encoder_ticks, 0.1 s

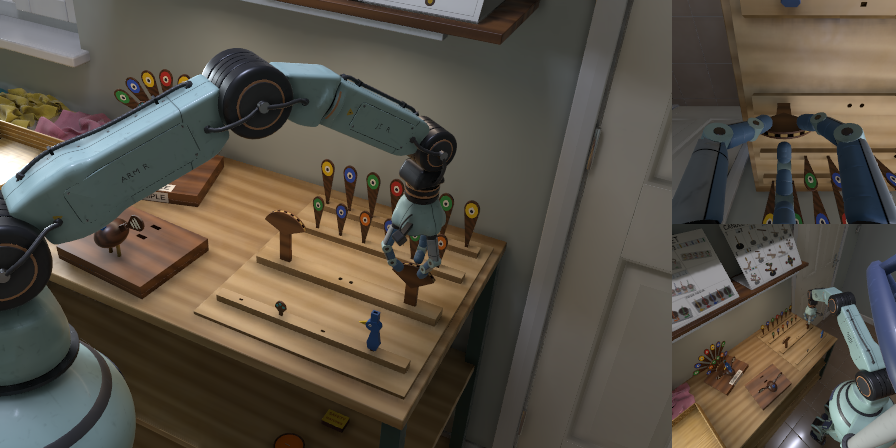R joints 33 58 59 4 58 -94, 554 -356 125, 1 0 -100, 50 87 1, 33, tips 0 -24 147, 22 13 147, -21 12 147. Torso joints 314. Base. Camera -460 -699 919, 74 37 -56, 47 -88 3
2418,2712,2718,2089,2711,976,33,0,-24,147,22,13,147,-21,12,147,314,0,0,2048

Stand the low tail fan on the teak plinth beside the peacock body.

2417,2729,2719,2091,2692,975,24,0,-19,147,18,10,147,-16,9,147,314,0,0,2048
